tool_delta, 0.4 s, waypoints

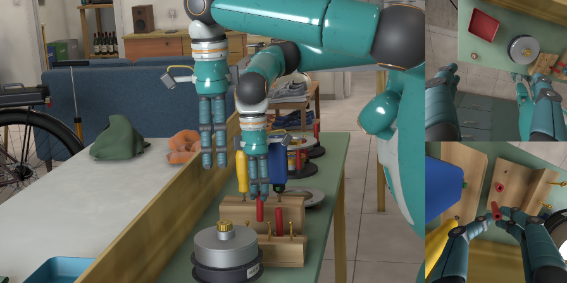R 63 518 1449, -1 100 -7, 12 -7 -99, 4, tips 0 -12 145, 12 13 147, -12 6 144. L -13 306 1098, 1 100 0, 7 0 100, 126, tips 0 75 145, 12 -74 147, -12 -74 147. Base. Camera 637, -2 26 96, 100 7 0

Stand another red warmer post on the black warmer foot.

R495468358498501512496t500508496i500489496m500500500 L500500500
